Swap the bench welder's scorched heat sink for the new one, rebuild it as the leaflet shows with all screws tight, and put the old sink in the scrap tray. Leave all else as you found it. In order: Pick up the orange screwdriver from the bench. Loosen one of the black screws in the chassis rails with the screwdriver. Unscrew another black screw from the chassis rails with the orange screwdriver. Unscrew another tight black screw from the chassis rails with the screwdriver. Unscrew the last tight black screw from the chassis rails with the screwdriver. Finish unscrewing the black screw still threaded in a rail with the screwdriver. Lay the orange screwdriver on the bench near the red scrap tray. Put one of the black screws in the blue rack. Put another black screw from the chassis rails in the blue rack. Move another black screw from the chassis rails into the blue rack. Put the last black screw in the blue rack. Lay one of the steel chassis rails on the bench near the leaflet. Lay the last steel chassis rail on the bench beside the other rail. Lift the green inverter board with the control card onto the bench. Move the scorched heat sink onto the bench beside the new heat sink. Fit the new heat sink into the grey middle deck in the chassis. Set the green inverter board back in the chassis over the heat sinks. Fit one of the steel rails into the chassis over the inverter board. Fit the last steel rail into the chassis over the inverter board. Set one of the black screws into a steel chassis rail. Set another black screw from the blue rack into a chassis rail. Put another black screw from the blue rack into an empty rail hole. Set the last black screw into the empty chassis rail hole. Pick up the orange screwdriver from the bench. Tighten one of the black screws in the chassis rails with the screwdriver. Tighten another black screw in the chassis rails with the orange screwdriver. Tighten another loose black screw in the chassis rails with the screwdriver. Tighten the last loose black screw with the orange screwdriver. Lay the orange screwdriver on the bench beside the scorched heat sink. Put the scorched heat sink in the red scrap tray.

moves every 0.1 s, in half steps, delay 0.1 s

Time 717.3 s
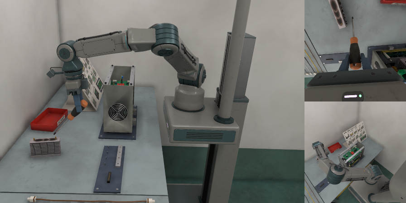C522 R435614504517599501496500600033e510541497

R504506501500500473500
R504506501500500473500
R504504501500500473500
R503502500501500471500
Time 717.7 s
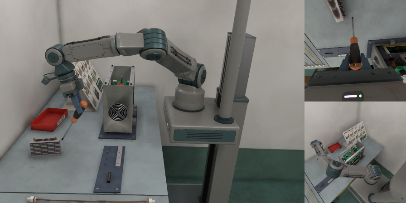C522 R436615504537593501496500600033e500546500

R504502501503500472500
R503502502502500474500
R504502501500500473500
R504504501500500473500e453528530
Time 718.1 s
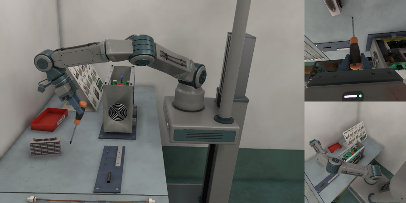C522 R437616504555583503496500600033e490554504

R503504500500500473500e453506547
hold
hold
R503500500500500500500
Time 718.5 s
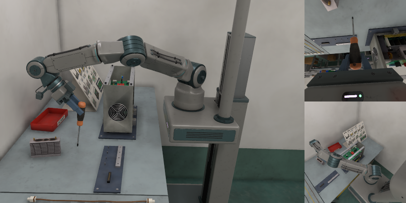C522 R437616504565576503496500600033e484554510

R500498500
hold
R500500500
R500504500
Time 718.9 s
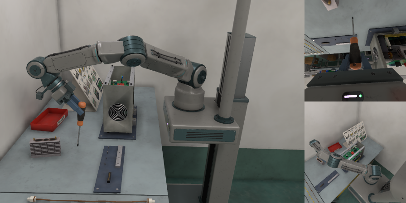C522 R437616504565576503496500600033e484555510

R499506502e497500508
R500506503
R500504503
R500502500
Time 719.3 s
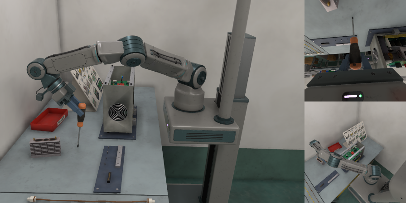C522 R437618504565576503496500600033e484555511

R500506500
R497508500
R497508500
hold
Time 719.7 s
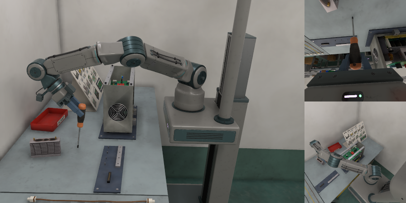C522 R437618504565576503496500600033e483556511

hold
hold
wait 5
R497506500500500507500
R493506500500500517500
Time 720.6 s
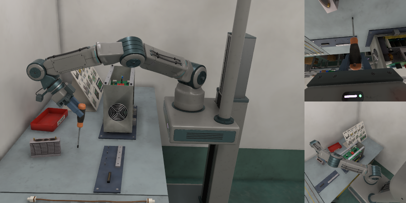C522 R436619504563578503496500600033e484555511

R493506500499500522500
R493504500500500520500
R493502500500500520500
R491502499499500519500
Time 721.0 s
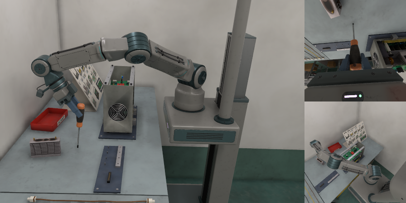C522 R435619504551586502496500600033e489550508

R493502500499500519500
R492502501499500522500
R493500500499500522500
R493500500499500519500
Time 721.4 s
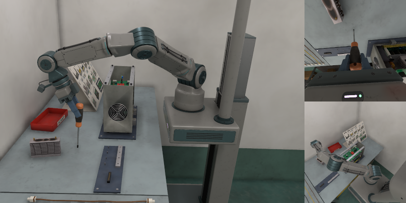C522 R434620504538593502496500600032e495545505

R492500501499500519497
R492500501500500520496
R493500500500500520509
R493500500499500519500
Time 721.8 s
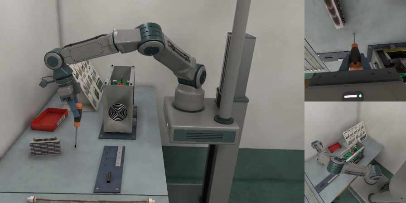C522 R432620504524597501496500600032e501541503

R493500502499500519500
R493500502500500520500
R493502500500500520500
R493500500499500519500
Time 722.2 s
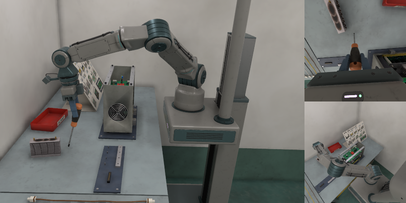C522 R430620504510600500496500600032e508537502

R492500501499500519500
R493500502500500517500e524482498
R496498499502500511500
hold
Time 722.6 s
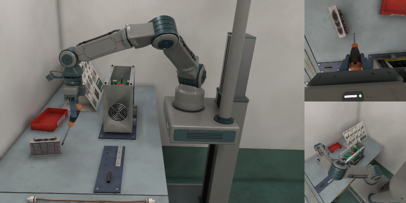C522 R429620504498600500496500600032e512534501

R500500500
hold
hold
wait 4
R500498500499500487500
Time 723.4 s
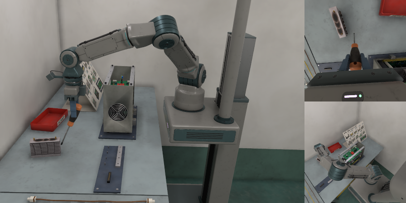C522 R429620504499600500496500600032e512534501

R500496500499500477500
R498496503500500473500
R499496502501500471500
R499496502501500471500
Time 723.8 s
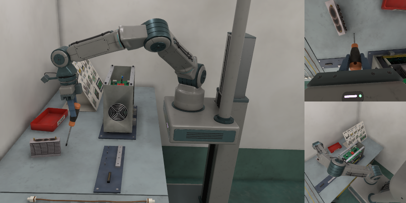C522 R429619504517599501496500600032e502539503

R499498502501500471500
R500496500500500473500
R498496499499500474500
R498498499500500483500
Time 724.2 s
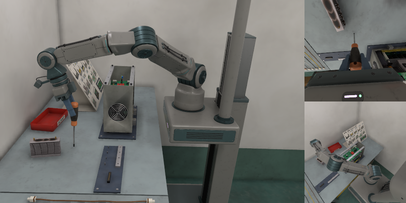C522 R428619504537593502495500600032e492547507

R500498500
hold
hold
R500504500
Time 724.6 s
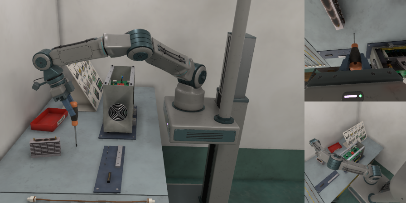C522 R428619504539592502496500600032e490548508

R500506500
R500506500
R500506500
R500508500
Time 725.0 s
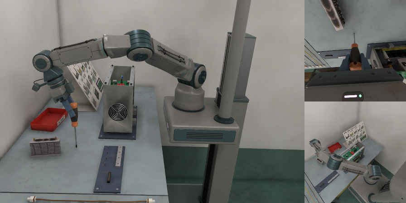C522 R428620504539592502496500600032e490548507

R500510500
R500510500
hold
hold
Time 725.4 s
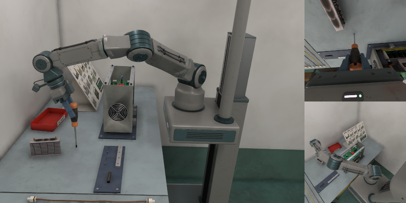C522 R428620504539592502496500600032e490549507

hold
R500506500499500509500
R499506502500500517500
R499504502499500522500
R498504499499500522500
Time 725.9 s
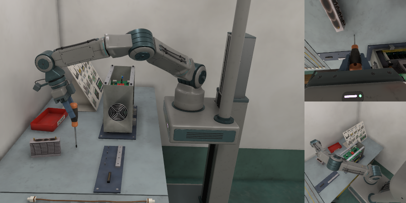C522 R428621504532595501496500600032e495545505

R497502500499500522500
R497502500499500522500
R498502499499500522500
R498504499499500522500e535476493
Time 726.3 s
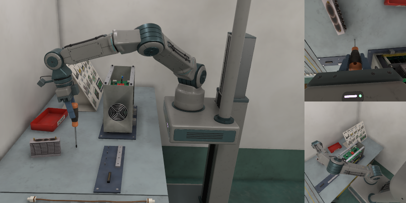C522 R428621504517599500496500600032e503540502

R498504499500500520500
R497504500499500522500
R497504500499500522500
R500504500499500522500
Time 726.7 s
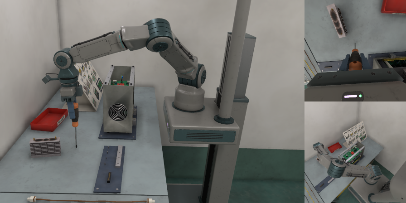C522 R428622504499600500496500600032e510536501

R498504499499500522500
R497502500500500520500
R497502500500500520500
R497502500499500522500
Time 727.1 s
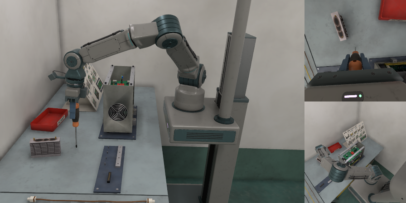C522 R427622504486599500496500600032e517533500

R499502502499500522500
R497502500500500520500
R497502500500500520500
R500502500500500520500
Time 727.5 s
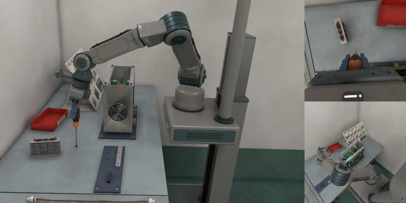C522 R427622504471596499496500600032e524530499

hold
R499502502499500504500
hold
hold
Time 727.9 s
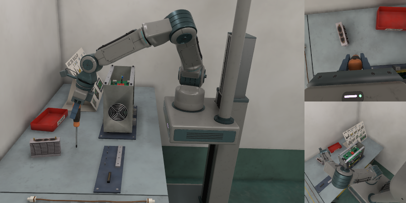C522 R427622505463593498496500600032e526528499

hold
hold
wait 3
R500504497500500493500
R500506497501500486500
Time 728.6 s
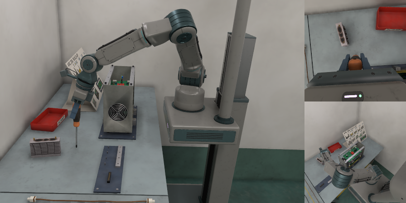C522 R427622504465594498496500600032e525529499

R500508500502500484500
R502506501502500484500
R503506500500500483500
R502506501500500483500
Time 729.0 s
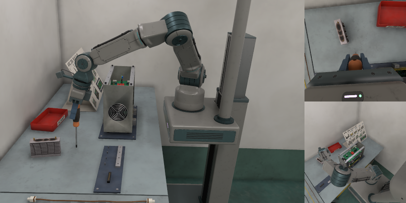C522 R427623504476597499496500600032e521531499

R502506501500500483500
R502506501502500484500
R502506501502500484500
R502504501501500486500
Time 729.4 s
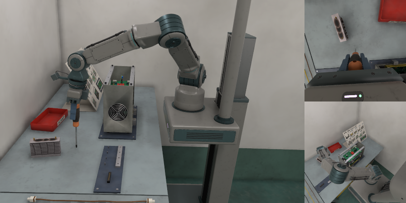C522 R428623504486599500496500600032e515534499

R502504501499500484500
R502504501502500484500
hold
R500502500501500496500
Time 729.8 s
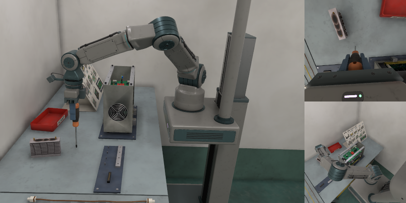C522 R428623504497600500496500600032e511536500

hold
hold
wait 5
R502502501
hold
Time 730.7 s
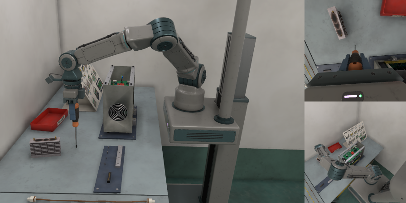C522 R428623504498600500496500600032e511536500

hold
hold
R502502501
hold
hold
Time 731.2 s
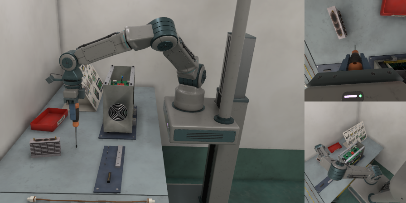C522 R428624505498600500496500600032e511536500

hold
R500500500500500500490
hold
hold
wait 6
